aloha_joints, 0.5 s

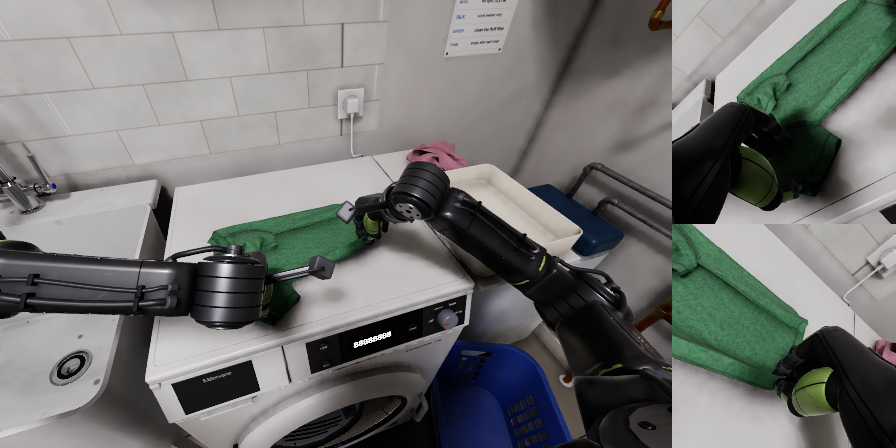R joints 43 45 -35 120 40 -93 43, 490 -221 887, 3 0 -100, 100 4 3, 0, tips 15 48 121, 22 56 125, 2 53 125, -12 49 121, -28 51 109. L joints 97 19 -102 123 50 -89 107, 416 3 882, 6 0 -100, -100 2 -6, 35, tips 14 -22 124, 22 -72 126, 4 -72 125, -13 -72 122, -27 -74 110. Torso joints 341. Base. Head -18 42. Camera 102 -27 1316, 71 -23 -67, -31 -95 0
[1.692, 0.338, -1.785, 2.149, 0.881, -1.545, 1.868, 0.36, 0.014, -0.022, 0.124, 0.022, -0.072, 0.126, 0.004, -0.072, 0.125, -0.013, -0.072, 0.122, -0.027, -0.074, 0.110, 0.759, 0.790, -0.604, 2.096, 0.701, -1.620, 0.754, 0.00, 0.015, 0.048, 0.121, 0.022, 0.056, 0.125, 0.002, 0.053, 0.125, -0.012, 0.049, 0.121, -0.028, 0.051, 0.109, 0.341, 0.000, 0.000, 0.000, -0.315, 0.732]

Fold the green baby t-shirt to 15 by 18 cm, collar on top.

[1.671, 0.327, -1.828, 2.140, 0.840, -1.523, 1.894, 0.37, 0.015, -0.022, 0.124, 0.021, -0.072, 0.125, 0.004, -0.072, 0.125, -0.013, -0.073, 0.121, -0.027, -0.074, 0.110, 0.762, 0.789, -0.603, 2.094, 0.702, -1.622, 0.753, 0.00, 0.021, 0.076, 0.103, 0.019, 0.033, 0.114, 0.004, 0.042, 0.119, -0.012, 0.049, 0.121, -0.028, 0.051, 0.109, 0.340, 0.000, 0.000, 0.000, -0.315, 0.732]
